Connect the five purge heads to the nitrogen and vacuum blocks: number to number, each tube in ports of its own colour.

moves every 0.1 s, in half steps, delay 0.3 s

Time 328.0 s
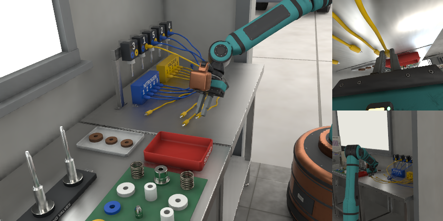C527 R523634500464577447582499443013

R561468552501548501500
R558468561500548500500
R556470569500548500500
R551470578500548500500
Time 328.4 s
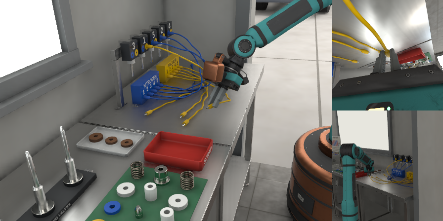C527 R534629505451577459564500423013

R549468584500548500500
R546466590500548500500
R544464598500548500500
R542462605502548501500
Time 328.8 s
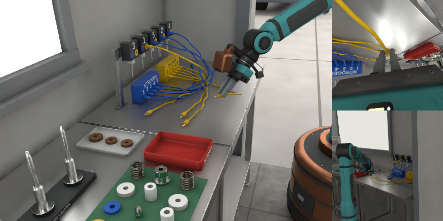C527 R545623518440577476536500407013

R536456615502546500500
R529450623502546500500
R518442627500542498500
R510438628500536498500
